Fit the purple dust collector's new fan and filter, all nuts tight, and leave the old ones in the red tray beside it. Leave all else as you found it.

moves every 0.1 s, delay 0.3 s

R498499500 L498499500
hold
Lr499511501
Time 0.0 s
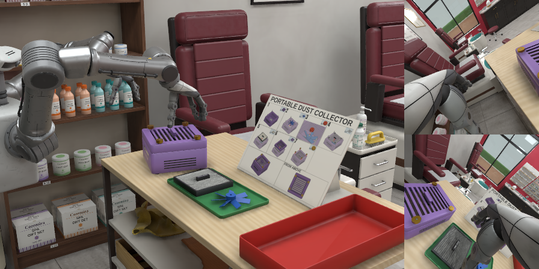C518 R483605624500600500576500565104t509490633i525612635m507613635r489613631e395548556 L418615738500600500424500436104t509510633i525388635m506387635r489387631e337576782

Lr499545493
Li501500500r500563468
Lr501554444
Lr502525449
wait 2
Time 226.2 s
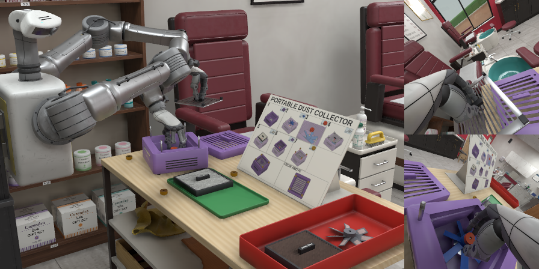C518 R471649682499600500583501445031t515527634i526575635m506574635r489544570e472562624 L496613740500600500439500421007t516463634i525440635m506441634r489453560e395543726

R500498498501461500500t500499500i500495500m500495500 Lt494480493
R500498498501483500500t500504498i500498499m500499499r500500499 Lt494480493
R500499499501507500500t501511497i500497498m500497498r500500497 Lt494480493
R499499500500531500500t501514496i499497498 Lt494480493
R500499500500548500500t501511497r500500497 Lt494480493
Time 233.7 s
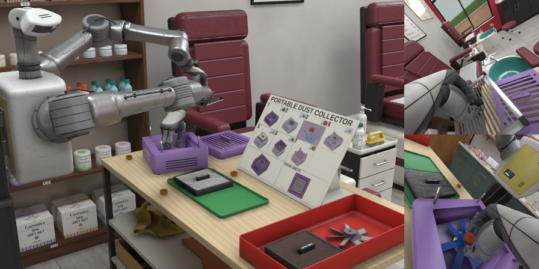C518 R471649683499600501452500412031t515527634i526574635m507574635r488547560e476583624 L496613740500600500439500421007t516463634i526440635m506441634r489453560e395543726

R500498498500443499500r500500504 Lt494480493
R500498498500443499500r500500503e501466494 Lt494480493
R500498498500443499500 Lt494480493
R499498498500444499500i500499500m500499500r500500501 Lt494480493
R500498498500444499500t501504500i500496500m500495500 Lt494480493
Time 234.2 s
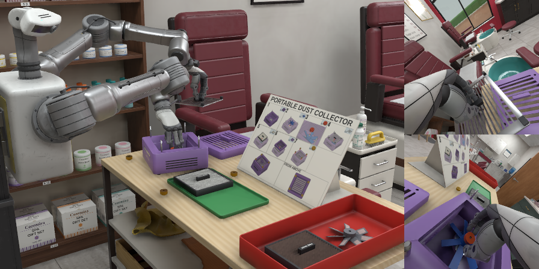C518 R471649683499600501553501415032t515527634i526574635m507575635r489544570e471569627 L496613740500600500439500421007t516463634i526440635m506441634r489453560e395543726

R500498498500445500500t501507500 Lt494480493
R499498498500451500500t501503500i500496500m500495500 Lt494480493
R499498498501461500500t500498500i500496500m500495500 Lt494480493
R500498499501484500500i500496500m500499500 Lt494480493
R500498499501508500500t500502500i500499500 Lt494480493
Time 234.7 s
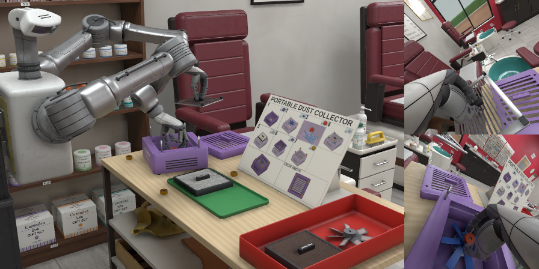C518 R471649682500600500600500503024t515530634i526571635m507570635r489544571e477553618 L496613740500600500439500421007t516463634i526440635m506441634r489453560e395543726

R499499500500531501500t501508499i499498499m500498499r500500498 Lt494480493
R499499500500547501500t501512498i499497499m500495498r500500497 Lt494480493
R499500499500555500500t501512497i499496499r500500497 Lt494480493
R500500499500557500500t501512497i500494498m500493497r500500497 Lt494480493
R500499499500558500500t501511497r500500497 Lt494480493
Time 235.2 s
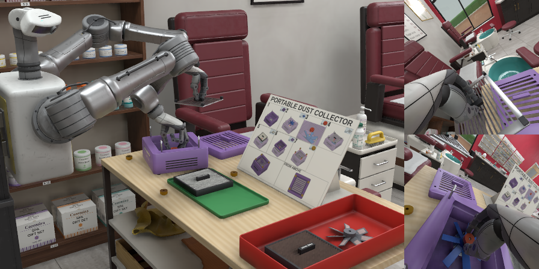C518 R471649682499600500600501498022t515531634i525569635m507569635r489544570e478551615 L496613740500600500439500421007t516463634i526440635m506441634r489453560e395543726

R500500498500558500500t500511497i499494498r500500497 Lt494480493
R500500498499557500500t500511497r500501497 Lt494480493
R500499499500557500500t500511497m499494498r500501497 Lt494480493
R499499499500557500500t500511497r500501497 Lt494480493
R499499498500557500500t500510498r500501497 Lt494480493
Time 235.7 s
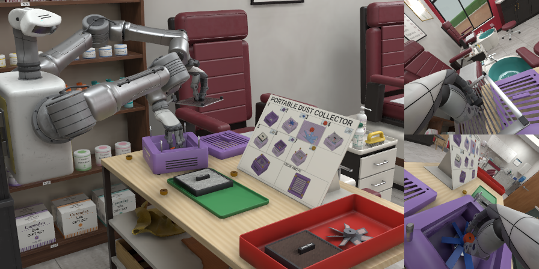C518 R471649682500600501548501412020t516532634i526568635m507568635r489544565e472566626 L496613740500600500439500421007t516463634i526440635m506441634r489453560e395543726

R500500498500557501500t500510498 Lt494480493
R500500498501557501500t500510498r500501498 Lt494480493
R499499498501557501500t500510497r500501499 Lt494480493
R499500498501557501500t500510497 Lt494480493
R500500498500556501500t500510497e536507458 Lt494480493
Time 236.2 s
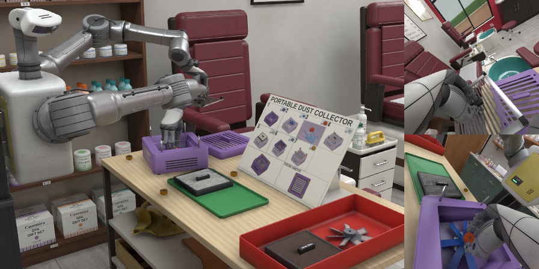C518 R471649682500600500448500415020t516533634i526569635m506568635r489546561e473582626 L496613740500600500439500421007t516463634i526440635m506441634r489453560e395543726

R500499498501555501500t500510497 Lt494480493
R499499498501550501500t500510497 Lt494480493
R499499498501540501500t500509498i499495499m500496499 Lt494480493
R499499498501518501500t500504500i500499500m500499500 Lt494480493
R499499498502494501500t500501500i500501500m500501500 Lt494480493
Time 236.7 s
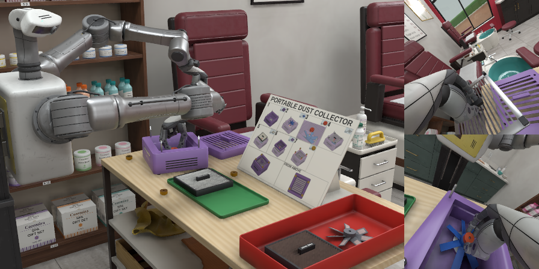C518 R471649682501600499400501500020t516532634i526568635m506567635r489546560e491586606 L496613740500600500439500421007t516463634i526440635m506441634r489453560e394543726

R499500499501470501500t500501500i500502500 Lt494480493
R499500499500452500500t500500499m500501500 Lt494480493
R499500499500444499500i500501500m500501500 Lt494480493
R499499499500443499500t500497500i500502500m500503500 Lt494480493
R499498498500443499500t499496500i500504500m500504500 Lt494480493
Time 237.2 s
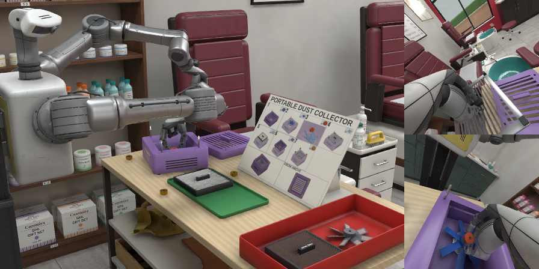C518 R471649682500600500400500497022t515531634i526570635m506568635r489546560e494586601 L496613740500600500439500421007t516463634i526440635m506441634r489453560e394543727

R499498498499443499500i500503500 Lt494480493
R499498498499442498500t500499500m500503500r500498504 Lt494480493
R499498498500442498500r500497507 Lt494480493
R499498498500442498500r500498508 Lt494480493
R500499498500443498500t500499500r500499506 Lt494480493
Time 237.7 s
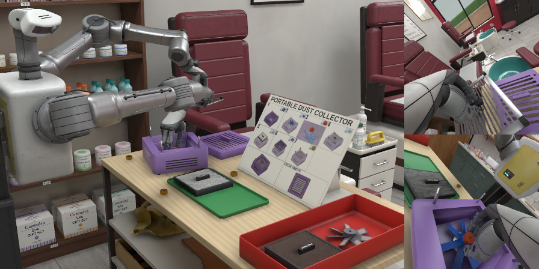C518 R471649683498600501452500412030t515527634i526574635m506573635r489546560e476583623 L496613740500600500439500421007t516464634i526440635m506441634r489453560e395543726

R500498498500443498500t500499500r500500504 Lt494480493
R500498498500443499500i500501500r500500503 Lt494480493
R500498498500443499500 Lt494480493
R500498499500443499500t500501500i500499500m501499500 Lt494480493
R500498499500444499500t501504500i500496500m501496500e510469482 Lt494480493
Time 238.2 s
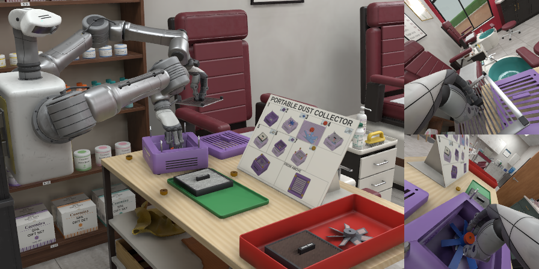C518 R471649682499600501553501415031t515527634i526574635m506574635r489543570e471569627 L496613740500600500439500421007t516464634i526440635m506441634r489453560e395543726

R500498498500445499500m500495500 Lt494480493
R499498498500451500500t501504500i500496500m500495500 Lt494480493
R499498498500460500500t500499500i500496500m500495500 Lt494480493
R500498498501476500500i500496500m500501500 Lt494480493
Rt500501500i499500500m500499500 Lt494480493
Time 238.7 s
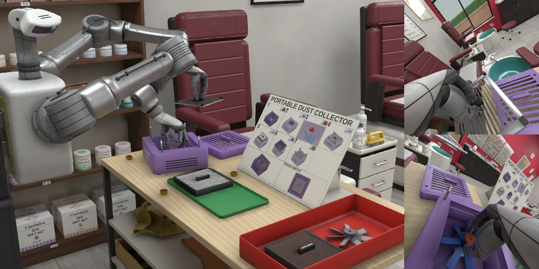C518 R471649682500600500600500502025t515530634i526571635m507570635r489544571e476552618 L496613740500600500439500421007t516464634i526440635m506441634r489453560e395543726

Rt501507498i499499499m500497498r500500498 Lt494480493
R499499499500500500500t501508499r500500497 Lt494480493
Rt500505499m500497499r500500497 Lt494480493
Rt500505499i500498500m500496499r500500497 Lt494480493
R500499499501501500500t500507498i500497499m500495498r500500497 Lt494480493
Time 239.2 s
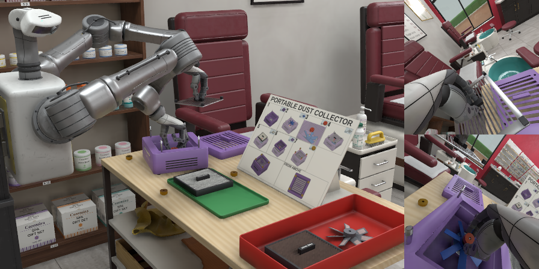C518 R471649682500600500595500531022t515531634i525569635m507569635r489544570e481549611 L496613740500600500439500421007t516464634i526440635m506441634r489453560e395543726

R500499499501507500500t500507498r500500497 Lt494480493
R500499499500516500500t500507498r500500497 Lt494480493
R500499499500531501500t500508499i500498500m499495499r500501497 Lt494480493
R500499499500545500500t500509498i500498500r500501497 Lt494480493
R499499499500552500500t501511498i499497500r500501497 Lt494480493
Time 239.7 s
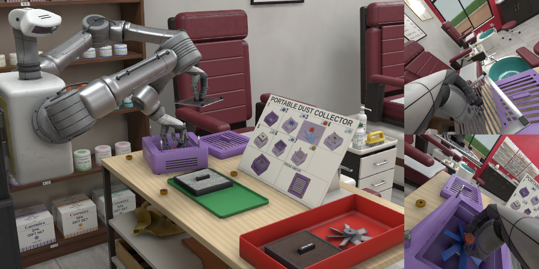C518 R471649682500600501597500525021t515531634i525568634m507569635r489544565e481549612 L496613740500600500439500421007t516464634i526440635m506441634r489453560e395543726

R499500500500554500500t501512497i499496499m500496498r500501498 Lt494480493
R500500499499554500500t501512497 Lt494480493
R499500498499554501500t501511497i499496499m500491497r500502499 Lt494480493
R499500497500554501500t500511497 Lt494480493
R499500497500553500500t500511497 Lt494480493
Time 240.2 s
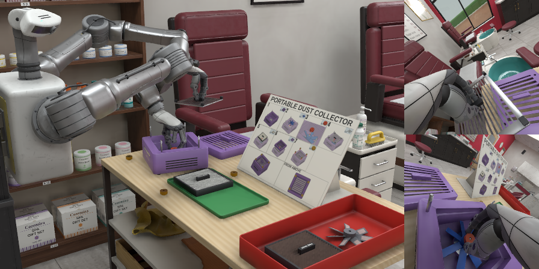C518 R471649683500600501582501443020t516532634i525567635m507570636r489545561e474558623 L496613740500600500439500421007t516464634i526440635m506441634r489453560e395543726

R498500498500547500500t500511497 Lt494480493
R497500498500537501500t500510498i499498499m499492497 Lt494480493
R499500498500517501500t500504499i500498499m500497499 Lt494480493
R499500498500494500500t500499500i500499500m500501500 Lt494480493
R498500499501471500500t500499500 Lt494480493
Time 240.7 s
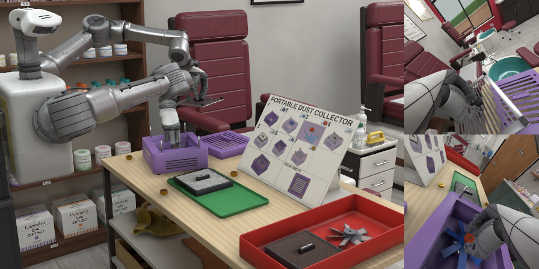C518 R472649682500600500505500400020t516532634i525567635m507569636r489547560e471574628 L496613740500600500439500421007t516464634i526440635m506441634r489453560e395543726

R498499498501455500500t500499500i500501500m500501500 Lt494480493
R499499498500447499500t500499500m500502500 Lt494480493
R500499499500446499500t500497500i500501499m500503500 Lt494480493
R500499499500446500500t499496500i500502499m500504500 Lt494480493
R500498498500446500500t500497500m500503500 Lt494480493
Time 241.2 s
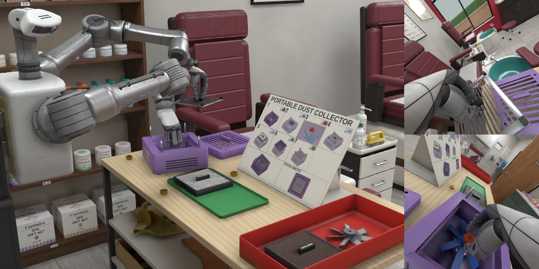C518 R471649682500600501541501409024t515530634i526570636m507570636r489547560e471571627 L496613740500600500439500421007t516464634i526440635m506441634r489453560e394543726

R500498498500446500500i500503500m500503500r500499502 Lt494480493
R499498498500447500500i500503501m500501500r500497506 Lt494480493
R499498498501453500500m500500499r500497507e515480477 Lt494480493
R500498498501462500500r500498507 Lt494480493
R499499498501477500500r500499505 Lt494480493
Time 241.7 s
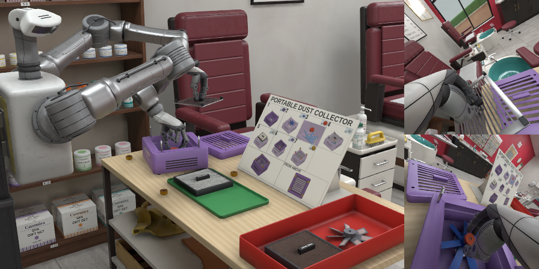C518 R471649682499600500599501486031t515527634i526572635m507575636r489546561e476556620 L496613740500600500439500421007t516464634i526440635m506441634r489453560e395543726

Lt494480493
R500499499500499500500r500500502 Lt494480493
Lt494480493
Lt494480493
R500498498 Lt494480493
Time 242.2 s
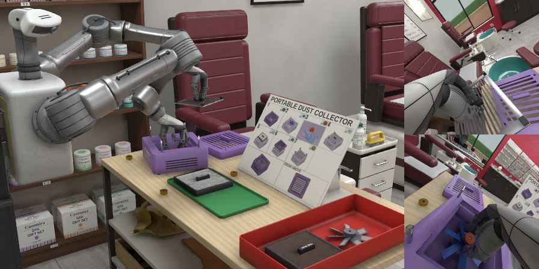C518 R471649682500600500595500532032t515527634i526574635m507575635r489543570e481549611 L496613740500600500439500421007t516464634i526440635m506441634r489453560e395543726

R500494499 Lt494480493
R499489499 Lt494480493
R500481498500504500500 Lt494480493
R500474496500509500500t500501500i500498500m500499500 Lt494480493
R503470493500513500500t501504500i500496500m500495500 Lt494480493
R505469488500515500500t500505499i499498499m500498499 Lt494480493
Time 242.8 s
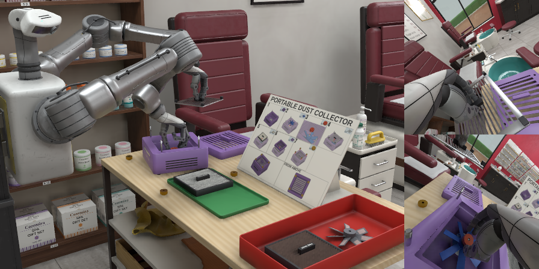C518 R471647682500600500595500532032t515527634i526574635m507575635r489543571e481547611 L496613740500600500439500421007t516464634i526440635m506441634r489453560e395543726

R509473481500516500500t500500501i500499500m499500500 Lt494480493
R511479476500517500500t500501500i500499500m500499500 Lt494480493
R514486471500518500500t500506499i500497500m500496500r500500499 Lt494480493
R516491467499519500500t500501500i500499500m500500501r500500501 Lt494480493
R517497465499519500500t500501500m499500500r500500501 L498499494500501500500t494480493m500510494
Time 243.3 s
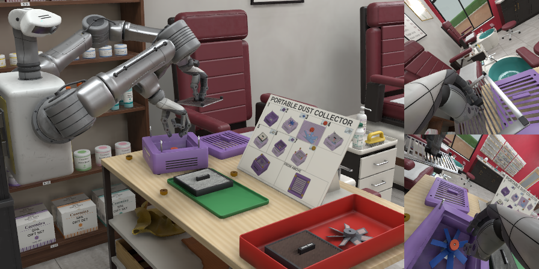C518 R474632678500600501600500509025t515530634i525571635m507572635r489543571e480539606 L496613740500600500439500421007t516464634i526440635m506441634r489453560e395543726

R517501465499519500500t500498500m500500501r500500501 L495499488500503500500t494480493
R517504465499519500500t500499500m500499500 L491499479500506500500t494479493m499510495
R517506465499519500500 L487499470500508500500t495479493m499509496
R516508464500518500500 L483501460500511500500t495479492i498508497
R516509465500518500500 L481502453500514500500t495479493m499510495
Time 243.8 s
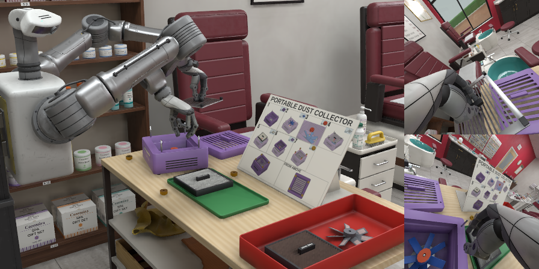C518 R482629661500600501597500475023t516532634i526570635m506571635r489543572e485536597 L495614738500600500437500422007t516464634i526440635m507441634r489453560e394542727

R517510466499519500500 L480501450500515500500t495480493
R517511466499519500500e511508485 L480501450500515501500t495480493
R516512468499519500500 L480503450499515501500t494480493
R515514469500518500500 L480504450499515501500t494480493e497494498
R512516473500516500500 L479506450499515501500t494480493
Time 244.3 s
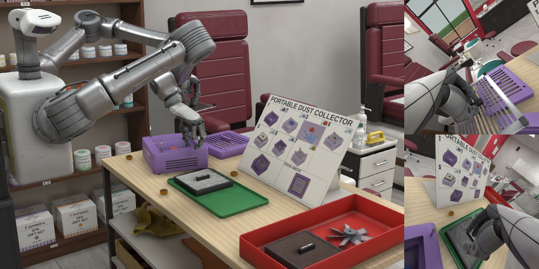C518 R490633643500600501583500444023t515531634i526570635m507570635r489543572e491539587 L486615717501600501422501438007t516463634i526440635m507440634r489453560e386538728

R510516479499514500500 L480508451499515501500t494480493
R506513488499510500500 L483510459500513500500t494480493
R502510494500506500500 L486513468500510500500t494480493
R499505498500503500500 L491516479499508501500t494480493
R499501499 L495518488499506501500t494480493
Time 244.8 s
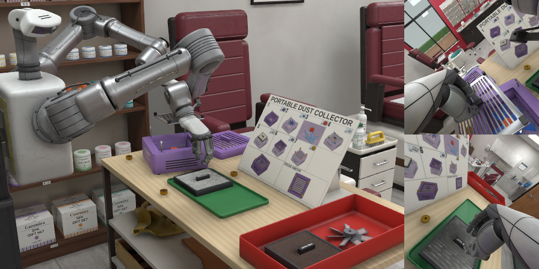C518 R498641628500600501561500421023t515531634i526570635m507570635r489543572e496544580 L476618692501600500408501461007t516463634i526440635m506441634r489453560e384535727

L497522495t494480493
L498526498t494480493e512513501
L499523499t494480493e511511500
L499515499t494480493
L499506499t494480493
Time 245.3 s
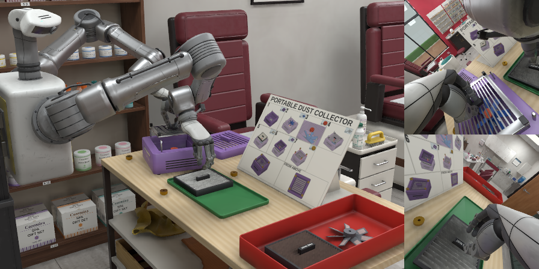C518 R498644627500600500556500417023t515531634i526570635m507570635r489543572e497547579 L471627682500600500404500473007t516463634i526440635m506441634r489453560e388538728

Lt494480493
L499499499t494480493
Lt494480493
Lt494480493
Lt494480493
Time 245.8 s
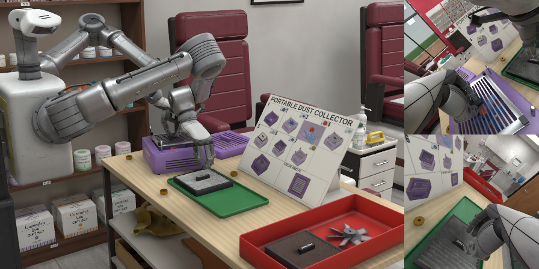C518 R498644627500600500556500417023t515531634i526570635m507570635r489543572e497547579 L471635682500600500404500473007t516463634i526440635m506441634r489453560e391542728

L499499500t494480493
R499500500 Lt494480493
L499499500t494480493
L499499500t494480493
Lt494480493
Lt494480493
L499499499t494480493
L500501500t494480492
L501503500t494480492
L501503500t494480493
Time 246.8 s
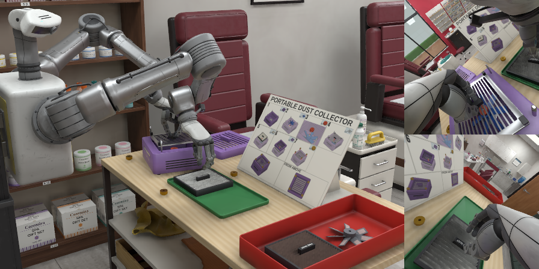C518 R498644627500600500556500417023t515531634i526570635m507570635r489543572e497547580 L471635682500600500404500473007t516463634i526440635m506441634r489453560e391542728

L500503500t494480493
L500503499t494480493
L500504499t495480493
L499505499t495480493
R499499499 L499505499t495480493
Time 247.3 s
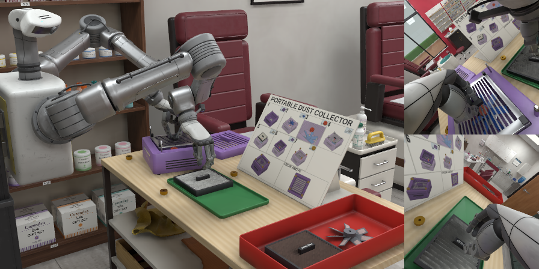C518 R498644627500600500556500417023t515531634i526570635m507570635r489543572e497547580 L472637683500600500404500473007t516463634i526440635m506441634r489453560e392543728

L499505499t495480493
L499504499t495480493
L499504499t495479493
L499505499t495479493
L499505500t495480493
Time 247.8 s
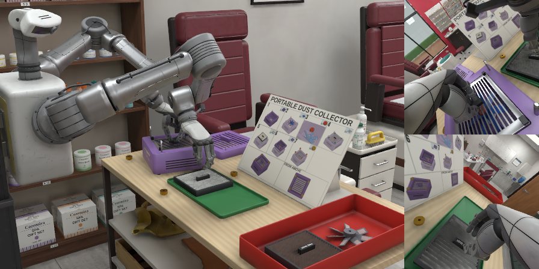C518 R498644627500600500556500417023t515531634i526570635m507570635r489543572e497547580 L472640683500600500404500473007t516463634i526440635m506441634r489453560e393545728

L499504500t495480492
L499504499t495480492
L499503499t495480492
L499501499t495480493
Lt495480493
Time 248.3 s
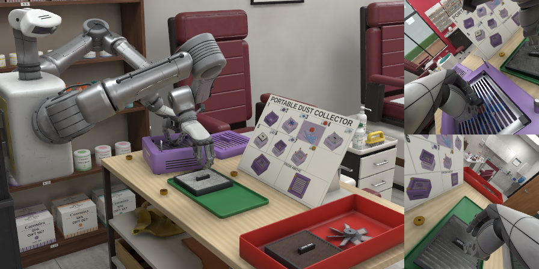C518 R498644627500600500556500417023t515531634i526570635m507570635r489543572e497547580 L472643683500600500404500473007t516463634i526440635m506441634r489453560e394547728

Lt495480493
Lt495480493
R498501499 Lt497489496i499505498m500506497
R497505498 Lt500499500i500501500m500501500
R496511497 L499499499t500501500i500499500m500499500
R496519497 L499498499
R497521498t500502500i500497500m500497500 L499496499t500500499i500499500m500499500
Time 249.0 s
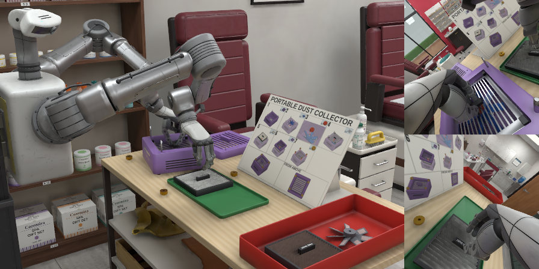C518 R498645627500600500556500417023t515531634i526570635m507570635r489543572e497547580 L472644683500600500404500473007t516464634i526440635m507441634r489453560e394547728

R498516499t501504500i500496500m500495500 L500491499t500501500i500499500m500499500
R499509499i500495500m500495500 L500486500t500502500i500497500m500497500
R499504498t501503500i500495500m500495500 L501483501t499505500i500493500m500493500r500501503
R499501499t500503500i500495500m500495500 L506483505500499500500t499503500i500493500m500493500r500503506
Ri500495500m500495500 L514486511500497500500m500494500r500503507
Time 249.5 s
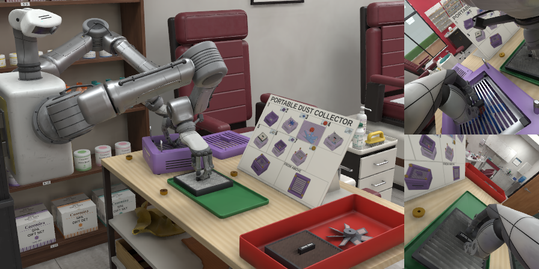C518 R497654626500600500556500417017t516534634i526567635m507567636r489543572e499552582 L472641683500600500404500473011t516466634i526438635m507439634r489453560e394546728

Rt500503501i500495500m500494500 L524492519500496500500m500497500r500502507e507500497
Rt500502499i499499499m500498499 L533496526500495500500i500499500m500498501r500501505
Rt501511496i499496498m500496497r500500497 L539499531500494500500
Rt502519492i498493496m499493495 L541503534500494499500r500500502
Rt502521492i498491496m499491495r500500497 L542505535501494499500
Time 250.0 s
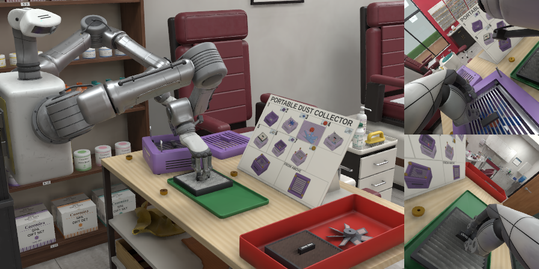C518 R497654626500600500556500417010t516535635i526561636m507561636r489543572e499553582 L480635689500600500405500469023t515469634i526431635m507430634r489457569e393543727

Rt502519494r500500497 L542506535501494499500
Rt501519494r500500497 L542506534500493499500
Rt501519494r500500497 L542507534500493498500
Rt501518493i499490497r500500497 L540508532501494498500
Rt501518493r500501497 L535508528501495498500
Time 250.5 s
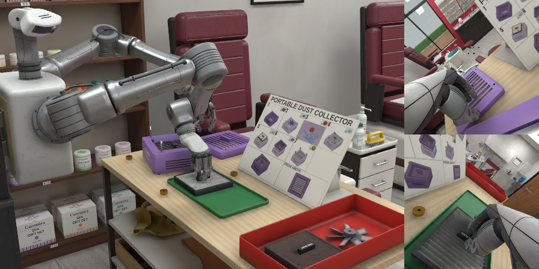C518 R497654626500600500556500417007t517538633i525562635m506561635r489544567e499553583 L503637707499600500409499459023t515469634i526430635m507429635r489457571e403552725

Rt501518493r500501497 L527506522501496499500
Rt501519493r500501497 L518504515501497499500
Rt501519493r500501498 L509502508
Rt501519493r500501498 L503500503
Rt501519493r500502499 L500499500501499499500
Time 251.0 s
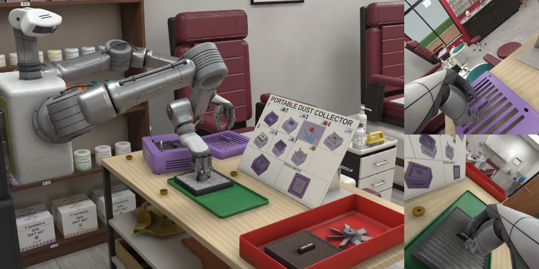C518 R497654626500600500556500417007t517538634i526561635m506561635r489544563e499553583 L522641721499600499413498450023t515469634i526430635m507429635r489457571e415566719

Rt501519493
Rt501519493
R499496499t501522491i498489496m500490495
R499491499t501523491m500489495
R499482500500497500500t501523491
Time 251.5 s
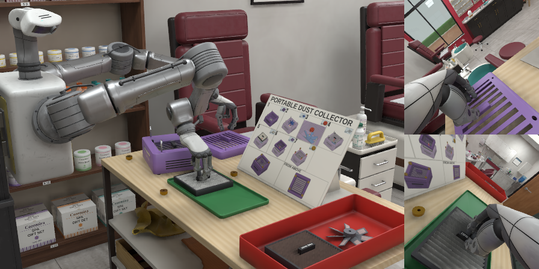C518 R497654626500600500556500417007t517538634i526561635m506561635r489547560e499553583 L524642723500600500414500449023t515469634i526430635m507429635r489457571e417568717

R499472500500492500500t501522491
R498463501500487500500t501522491e493473490
R497456504500484500500t501522491
R495453507500482500500t501522491
R493452511500481500500t501522491
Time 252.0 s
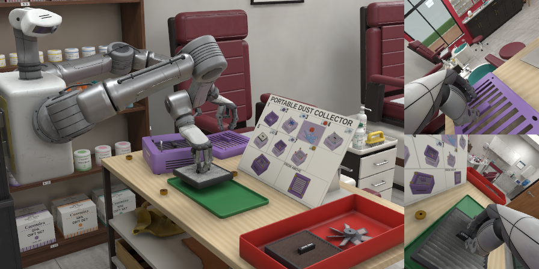C518 R497645627500600500563500422007t517538633i526561635m507561635r489547560e498548580 L524642723500600500414500449023t515469634i526430635m507429635r489457571e417568717

R491455516500480500500t501522491
R489458522500480500500t501522491
R486464528500481500500t501522491
R483470534500481500500t501522491e486485514
R481478538500481499500t501522491
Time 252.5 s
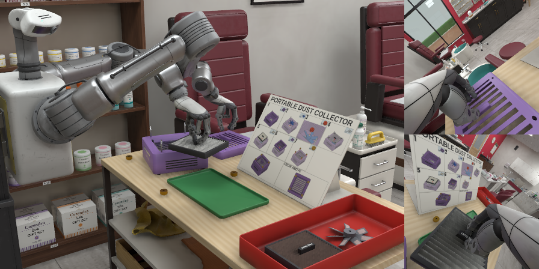C518 R494622633500600500586501448007t517538633i526561635m507561635r489547560e492532573 L524642723500600500414500449023t515469634i526430635m507429635r489457571e417568717

R479485541500481499500t501522491 L498499500
R479492542501481500500t501522491
R479498543501480500500t501522491
R479503543501480500500t501522491 L499501498
R478506543501480500500t501522491 L498505499500498500500
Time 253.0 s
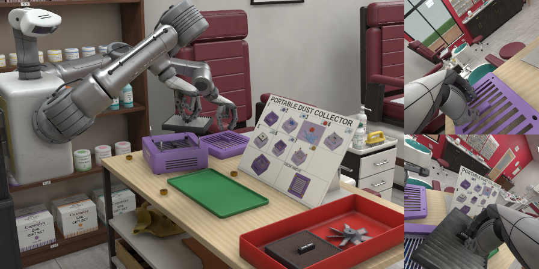C518 R485609653500600499598500482007t517538633i526561635m507561635r489547560e485524581 L524642723500600500414500449023t515469634i526430635m507429635r489457571e417568717

R480510540501481500500t501522491i497488495 L498511499500497500500
R482515534502483500500t501522491e495514523 L498518499
R487519525502486501500t501522491e498514517 L498520498500499499500t500498500i500502500m500503500
R492522516501488501500t501522491 L499515498t501496500i500504500m500505500
R496526507501491500500t501522491 L499508498501499500500m500505500
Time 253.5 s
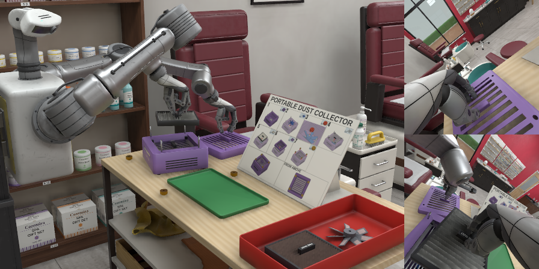C518 R474612676500600499598500517007t517538633i526561635m507561635r489547560e480528596 L523645723500600500415500447023t515469634i526430635m507429635r489457571e418569717

R498531501t501522491 L499503498t501497500i500504500m500505500
R499530499t501522491 L499500498t500497500i500504500m500505500
R499523498501499500500t501522491 L499499499i500504501m500505500
R500513498t501522491 Lt500497500i500504500m500505499
R500505498t501522491 Lt500501500i500505500m500501500
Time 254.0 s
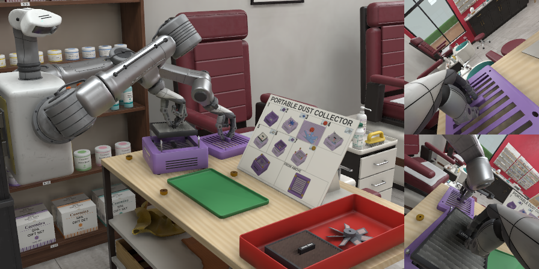C518 R471626682500600499594500533007t517538633i526561635m507561635r489547560e480535603 L523652723500600500416500446014t516465634i526435635m507436636r489457571e419573716

Rt501522491 Li500503499m500501499
R499499499t501522491 Lt501491497i499505498m500505497r500500499
Rt501522491 Lt502480494i498508497m499509496r500500497
Rt501522491 Lt503473490i497511495m499512494
Rt501522491 Lt503475491m499511495r500500497
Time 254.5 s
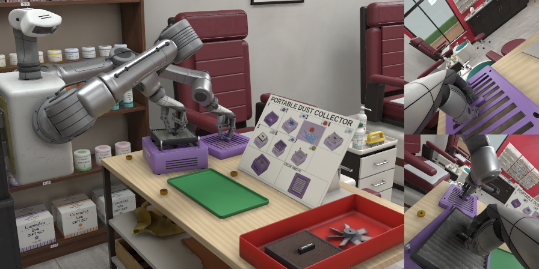C518 R472631682500600500594500534007t517538633i526561635m507561635r489547560e481539605 L523652723500600500416500446010t516466634i526439636m507439635r489457571e419573716

Rt501522491 L499498498t502476490i497512495m499512494r500500497
Rt501522491 Lt502476491r500500497
Rt501522491 Lt502476491r500500497
Rt501522491 Lt502476491r500499497
Rt501522491 Lt502476490r500499497
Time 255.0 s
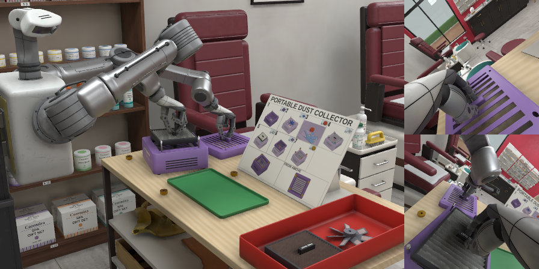C518 R471631682500600500594500534007t517538633i526561635m507561635r489547560e481539605 L523652723500600500416500446006t516462634i525439635m506440635r489457567e419573716

Rt501522491 Lt502476490r500499497
R500500498500501500500t501522491 Lt502476490
R500501497t501522491 Lt501476491r500499498
R501502496t501522491 Lt501477491
R501502496500501500500t501522491 Lt501476491r500498499
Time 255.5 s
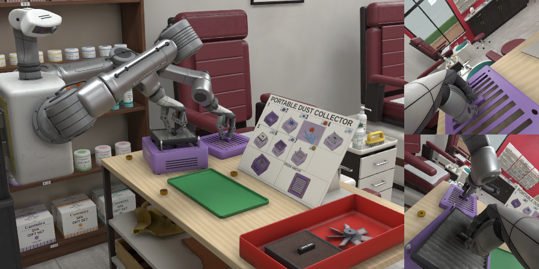C518 R472631682500600500594500533007t517538633i526561635m507561635r489547560e481539605 L523652723500600500416500446006t516462634i525439635m506440635r489455562e419573716

R501501496t501522491 Lt501476491
R500501496t501522491 Lt501476491
R500502497t501522491 Lt501476491
R499503498t501522491i498489495 Lt501476490
R499504499t501522491 Lt501476490
